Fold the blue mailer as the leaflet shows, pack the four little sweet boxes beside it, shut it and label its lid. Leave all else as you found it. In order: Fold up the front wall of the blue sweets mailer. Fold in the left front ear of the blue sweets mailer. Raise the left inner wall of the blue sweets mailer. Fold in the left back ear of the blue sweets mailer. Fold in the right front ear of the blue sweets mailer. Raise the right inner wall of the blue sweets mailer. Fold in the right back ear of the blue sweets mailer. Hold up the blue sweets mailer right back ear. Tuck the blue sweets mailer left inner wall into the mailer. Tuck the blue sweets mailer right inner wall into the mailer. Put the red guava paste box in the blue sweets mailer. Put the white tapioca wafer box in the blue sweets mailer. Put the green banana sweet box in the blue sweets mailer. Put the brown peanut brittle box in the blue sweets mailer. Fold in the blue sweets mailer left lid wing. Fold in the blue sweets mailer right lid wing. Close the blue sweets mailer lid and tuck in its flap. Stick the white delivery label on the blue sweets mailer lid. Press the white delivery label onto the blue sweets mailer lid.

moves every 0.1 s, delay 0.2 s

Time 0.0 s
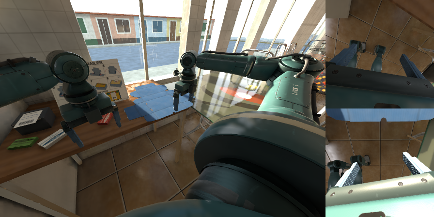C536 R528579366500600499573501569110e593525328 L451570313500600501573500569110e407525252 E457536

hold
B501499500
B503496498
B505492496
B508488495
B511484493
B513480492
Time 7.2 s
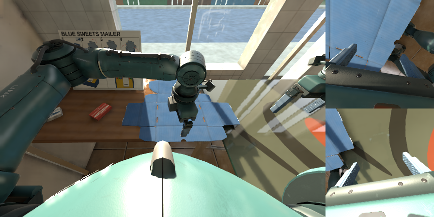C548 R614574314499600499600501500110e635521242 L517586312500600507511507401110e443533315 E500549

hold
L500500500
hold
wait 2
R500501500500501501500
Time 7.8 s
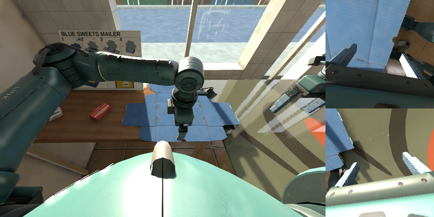C548 R614574314499600499600501500110e635521242 L517587310500600507501507400110e442534315 E500549

R499503500500502502500
R499505500501503503500
R498506501501504505500
R497507501501505506500
R495508502500505506500e503516498
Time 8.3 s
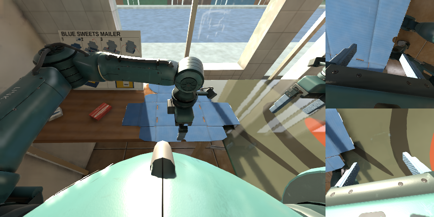C548 R614576314496600500600504497110e636524241 L517587310500600507501507400110e442534315 E500549

R492510503500505507500e503521500
R490512505501505508500e502521503
R486512508501505509500
R482511510500505510500
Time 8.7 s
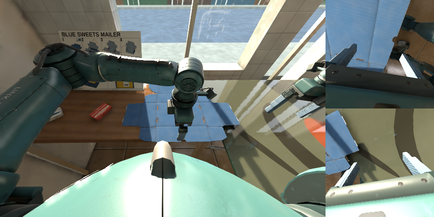C548 R612580315486599501598514490110e637532241 L517588310500600507501507400110e442534315 E500549

R478511512499504510500
R474509514499502510500e498523517
R470507516499501510500e497512518
R466505518499501509500e495513523 L500500500
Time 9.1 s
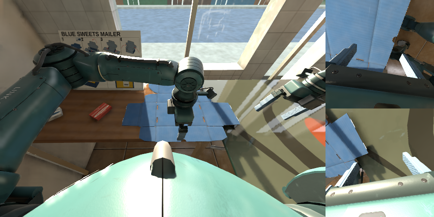C548 R603584319472596502595528484110e636544247 L517587310500600507501507400110e442534315 E500549

R462504520499499508500e492518529
R460500520499498506500e491513530
R458496520499497505500e489507534
R457492519499496503500e487502536
